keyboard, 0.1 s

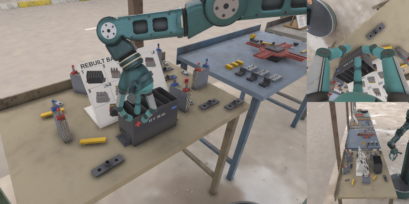R -47 396 501, -3 100 0, -85 -3 53, 29, tips 0 -27 152, 18 10 152, -18 10 152. Base. Camera 664, 0 57 82, 100 -1 0

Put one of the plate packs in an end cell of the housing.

> x18 thumb 0 9 -5 index -14 -8 -8 middle 14 -8 -8
